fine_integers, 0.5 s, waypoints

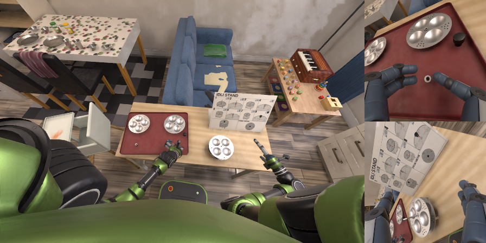R 413 -422 175, 80 20 -57, -36 -60 -71, 126, tips 0 -75 146, 12 74 147, -12 74 147. L 425 122 50, 72 30 -62, 0 -90 -43, 26, tips 0 22 130, 12 -21 130, -12 -21 131. Base. Camera 96 9 971, 48 7 -87, 14 -99 0
41280,-42237,17549,-21882,9312,-9910,12610,0,-7487,14558,1151,7363,14674,-1151,7363,14674,42490,12199,4989,-25041,2366,-10709,2626,0,2232,12958,1152,-2121,13021,-1152,-2088,13079,0,0,0

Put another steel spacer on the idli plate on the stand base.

41281,-42221,17559,-21883,9310,-9912,12610,0,-7483,14560,1151,7361,14675,-1152,7361,14675,42963,12464,1859,-25099,2373,-10616,2653,0,2288,12943,1152,-2146,13033,-1152,-2145,13069,16,-4,0
